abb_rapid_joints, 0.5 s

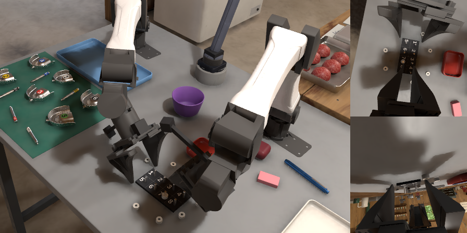R joints 45 62 43 40 58 -37, 445 177 14, -3 72 -69, -100 -4 0, 75. L joints -14 28 88 69 64 77, 439 278 77, 2 -45 -89, -100 -5 0, 22. Camera 881 644 715, -58 -51 -64, -71 70 9
T_ROB_R: MoveAbsJ [44.7,61.7,43.4,39.9,57.7,-37.4], vmax, fine, tool0;
T_ROB_R: g_MoveTo 75.0;
T_ROB_L: MoveAbsJ [-14.2,28.4,87.8,69.5,63.5,77.2], vmax, fine, tool0;
T_ROB_L: g_MoveTo 22.2;

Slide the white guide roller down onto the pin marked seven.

T_ROB_R: MoveAbsJ [42.1,48.6,54.3,43.3,56.1,-39.9], vmax, fine, tool0;
T_ROB_R: g_MoveTo 74.7;
T_ROB_L: MoveAbsJ [-21.1,22.6,89.2,76.3,64.5,70.9], vmax, fine, tool0;
